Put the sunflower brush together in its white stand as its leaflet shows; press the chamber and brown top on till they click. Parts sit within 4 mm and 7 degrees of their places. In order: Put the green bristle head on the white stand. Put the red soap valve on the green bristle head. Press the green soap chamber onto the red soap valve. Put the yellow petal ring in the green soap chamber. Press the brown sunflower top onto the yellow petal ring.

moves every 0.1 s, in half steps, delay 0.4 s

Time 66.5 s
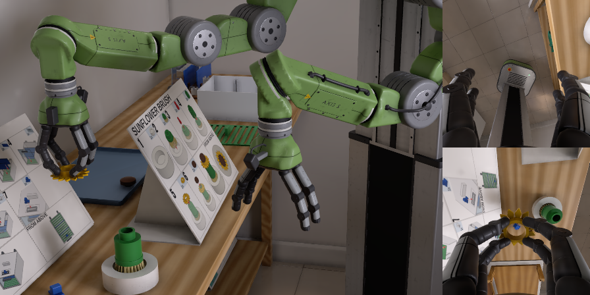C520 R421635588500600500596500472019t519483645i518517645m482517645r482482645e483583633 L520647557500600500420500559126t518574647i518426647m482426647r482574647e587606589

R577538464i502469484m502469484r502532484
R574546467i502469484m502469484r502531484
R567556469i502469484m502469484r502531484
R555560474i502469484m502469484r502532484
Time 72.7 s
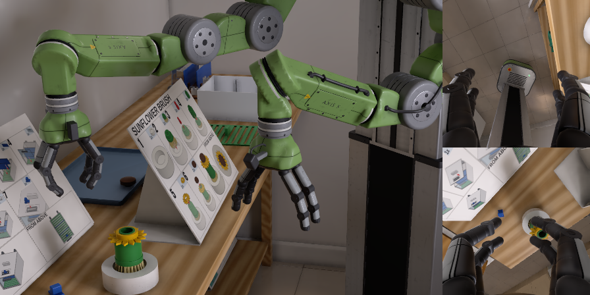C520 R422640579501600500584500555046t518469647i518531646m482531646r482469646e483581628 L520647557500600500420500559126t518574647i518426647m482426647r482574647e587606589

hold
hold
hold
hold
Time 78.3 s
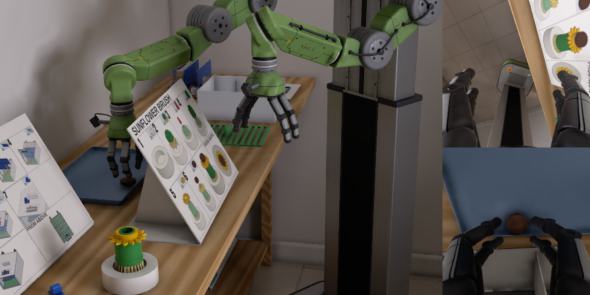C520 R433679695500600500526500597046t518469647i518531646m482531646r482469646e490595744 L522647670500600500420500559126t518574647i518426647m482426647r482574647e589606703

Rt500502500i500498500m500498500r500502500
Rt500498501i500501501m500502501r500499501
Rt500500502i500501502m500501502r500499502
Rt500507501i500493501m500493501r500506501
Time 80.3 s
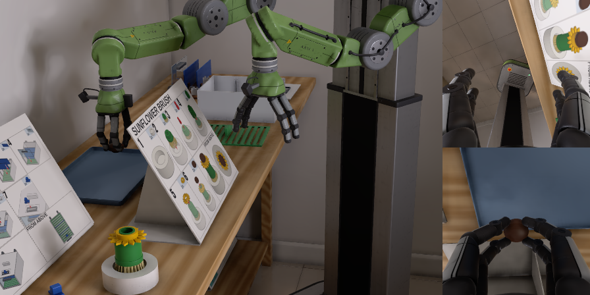C520 R426660696500600499526501597017t519484646i518517645m482517645r482483645e487588744 L522647671500600500420500559126t518574647i518426647m482426647r482574647e589606703

hold
B501502500
R501498502 B505506500
B511513500
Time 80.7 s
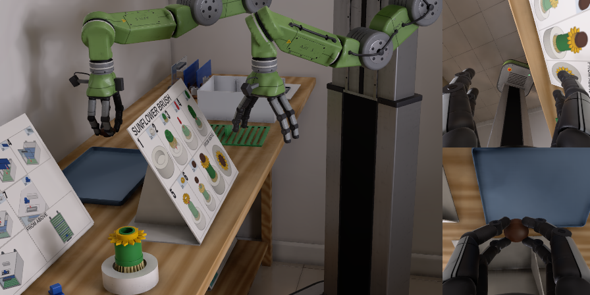C520 R423652696500600500526500597017t519484646i518517645m482517645r482483645e484583743 L522647670500600500420500559126t518574647i518426647m482426647r482574647e589606703

B516521500
B521528500
B526534500
B531540500
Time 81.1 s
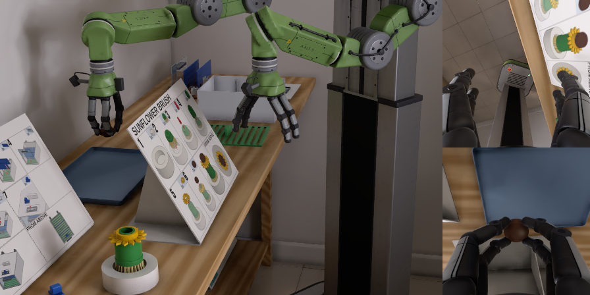C520 R423651695500600500526500597017t519484646i518517645m482517645r482483645e484583742 L522647670500600500420500559126t518574647i518426647m482426647r482574647e589606701

Rt499517492i501474488m501474488r501526488 B534545500
B537548501
B539551501
B541553500
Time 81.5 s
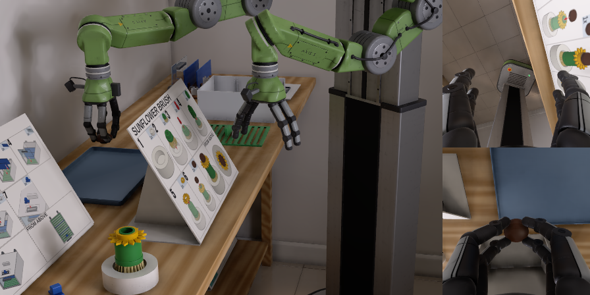C520 R422652680500600500526500597017t519484646i518517645m482517645r482483645e483583727 L522647655500600500420500559126t518574647i518426647m482426647r482574647e589606687

B542555500
B543555500
B542554500
B541553501
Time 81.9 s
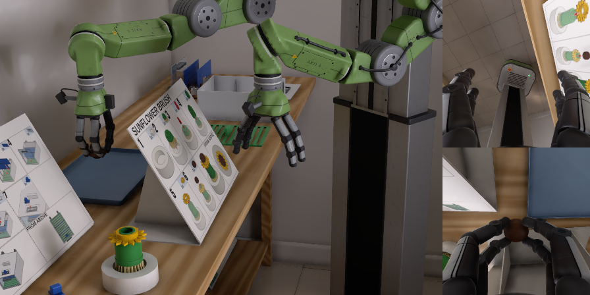C520 R422652654500600500526500597017t519484646i518517645m482517646r482483645e483583701 L522647629500600500419500559126t518574647i518426647m482426647r482574647e589606661

B539551501
B536547500
B532542500
B528537500
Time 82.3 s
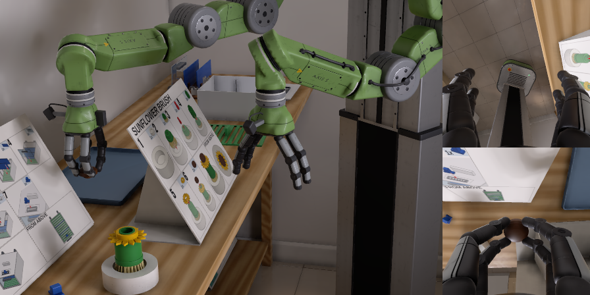C520 R422652623500600500526500597017t519484646i518517645m482517646r482483645e483583671 L521647598500600500420500559126t518574647i518426647m482426647r482574647e588606631

B524531500
Ri501474488m501474488r501526488 B519525500
Ri501474488m501474488r501526488 B514518500
Ri501474488m501474488r501526488 B509511500
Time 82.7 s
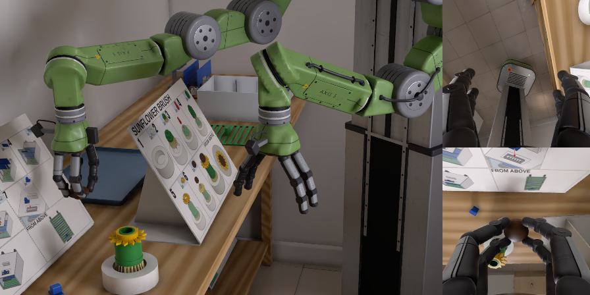C520 R422652596500600500526500597017t519484646i518517645m482517646r482483645e483583645 L521647571500600500419499559126t518574647i518426647m482426647r482574647e588606605

Ri501474488m501474488r501526488
Ri501474488m501474488r501526488
Ri501474488m501474488r501526488
Ri501474488m501474488r501526488
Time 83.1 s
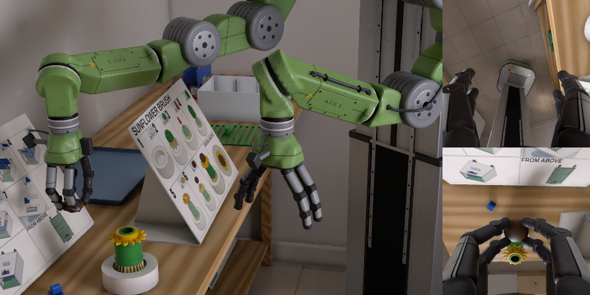C520 R422652582500600500526500597017t519484646i518517645m482517646r482483645e483583631 L521647557500600500419500559126t518574647i518426647m482426647r482574647e588606591

Ri501474488m502474488r501526488
Ri502474488m502474488r502526488
Ri502474488m502474488r502526488
Ri502474487m502474488r502526487
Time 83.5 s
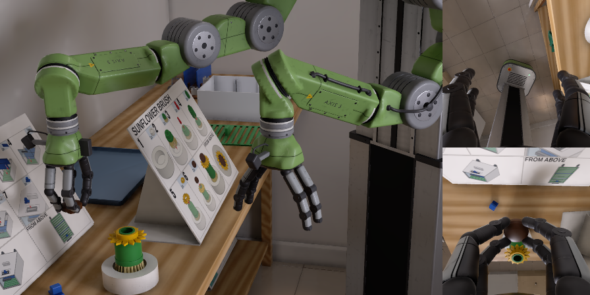C520 R421651582500600500526500597017t519484646i518517645m482517646r482483645e482583629 L521647557500600500419500559126t518574647i518426647m482426647r482574647e588606589

Ri502474487m502474488r502526487
Ri502474487m502474488r502526487
R508496502i502474487m502474488r502526487
R524490496i502474487m502474488r502526487
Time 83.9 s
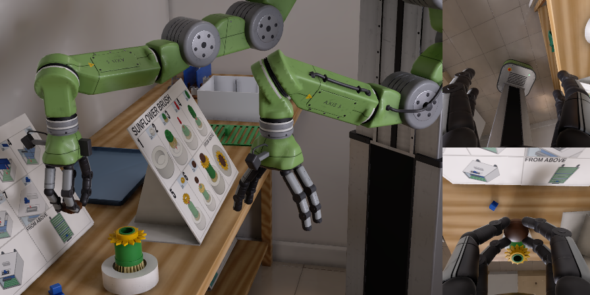C520 R421652581500600500526500597017t519484646i518517645m482517646r482483645e482583629 L521647556500600500419500559126t518574647i518426647m482426647r482574647e588606589

R545482490i502474487m502474488r502526487
R570478483i502474487m502474488r502526487
R587482479i502474487m502474488r502526487
R596498478i502474487m502474488r502527487
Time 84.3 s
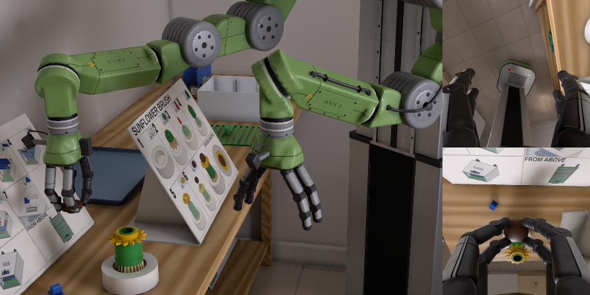C520 R422651582500600500526500597017t519484646i518517645m482517645r482483645e483583629 L521647557500600500419500559126t518574647i518426647m482426647r482574647e588606589

R589518480i502474487m502474488r502527487
R560532486i502474487m502474488r502527487
R534536491i502474487m502474488r502527487
R514522496i502474487m502474488r502527487
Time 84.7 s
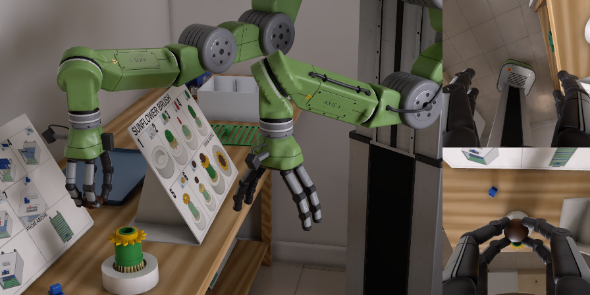C520 R435648578499600499526501597017t519483646i518517645m482517645r482483645e492588631 L521647556500600500419500559126t518574647i518426647m482426647r482574647e588606589

R504506501i502474487m502474488r502527487
Ri502474487m502474488r502527487
R503498503i502474487m502474488r502527487
Ri502474487m502474488r502527487
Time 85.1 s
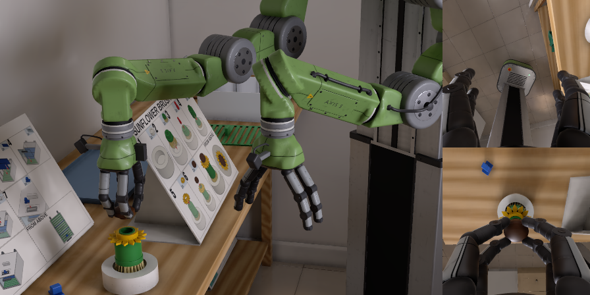C520 R449653575500600500526500597017t519483646i518517645m482517645r482483645e501594632 L521647557500600500419500559126t518574647i518426647m482426647r482574647e588606589

Ri502474487m502474488r502527487
R502504501i502474487m502474488r502527487
R500512500i502474487m502474488r502527487
R500516500i502474487m502474488r502527487
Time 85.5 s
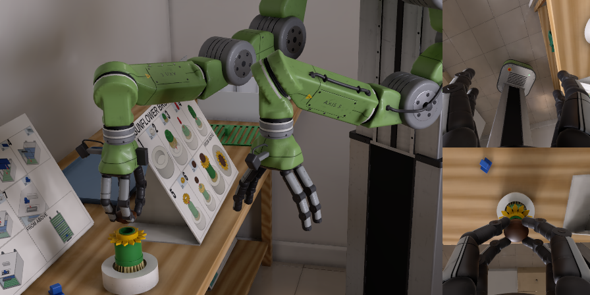C520 R449654575500600500526500597017t519484646i518517645m482517645r482483645e501594632 L521647556500600500419500559126t518574647i518426647m482426647r482574647e588606589

R502518501i502474487m502474488r502527487
R503516503i502474487m502474488r502527487
R503516503i502474487m502474488r502527487
R501510502i502474487m503474488r502527487
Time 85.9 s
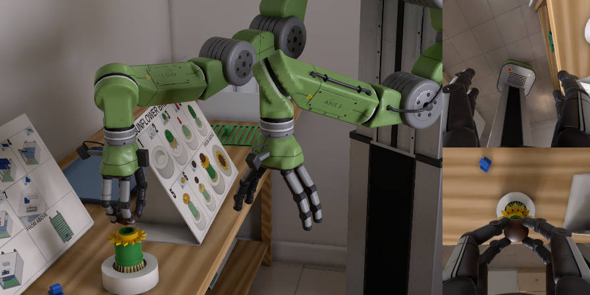C520 R449656574500600500526500597017t519483646i518517645m482517645r482483645e501595632 L521647557500600500419500559126t518574647i518426647m482426647r482574647e588606589

Rt498517493i503474488m503474489r503527487
Ri503474488m503474489r503527487
Ri503474488m503474488r503527487
Ri503474488m503474488r503527487
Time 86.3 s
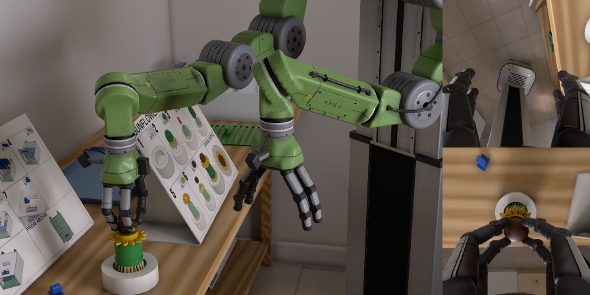C520 R449660574500600500526500597017t519483646i518517645m482517645r482483645e501596632 L521647557500600500419500559126t518574647i518426647m482426647r482574647e588606589

R502504501i503474487m503474487r503527487
R502512501i503474487m503474487r503527487
R501518502i503474487m503474487r503527487
R501526502i503474488m503474488r503527487
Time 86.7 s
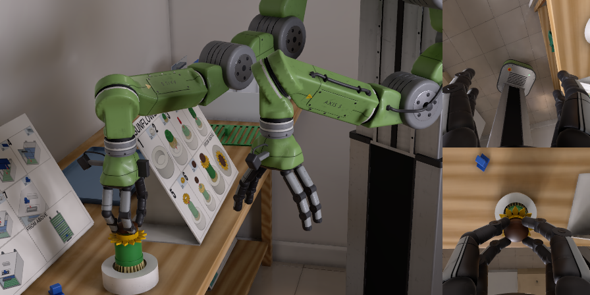C520 R449660574500600500526500597018t518483646i518517645m482517646r482483645e501597632 L521647556500600500419500559126t518574647i518426647m482426647r482574647e588606589

R501530502i503474488m503474488r503527487
Rt500518492r500526488
hold
hold
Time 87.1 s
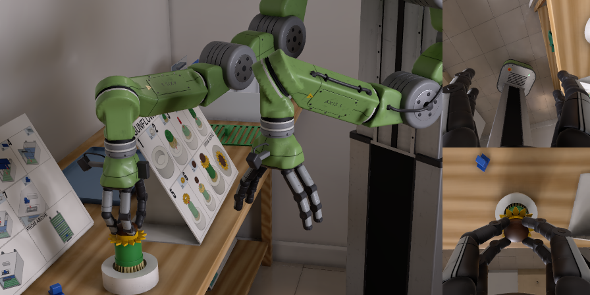C520 R449661574499600499526501597018t518483646i518517645m482517645r482483645e501597632 L521647557500600500419500559126t518574647i518426647m482426647r482574647e588606589

R501526502
R503512503
R503500503t499514494i500480492m500480492r500520492
R501496502t500505498i500493498m500493498r500507498
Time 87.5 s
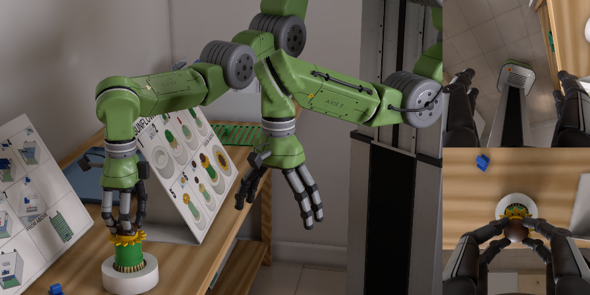C520 R449661574499600499526501597017t519484646i518517645m482517645r482483645e500597631 L521647557499600500419500559126t518574647i518426647m482426647r482574647e588606589

Rt500499500i500500499m500500499r500499500
Rt500499500i500501500m500501500
Rt500498500i500501500m500501500r500499500
Rt500498500i500501500m500501500r500498500
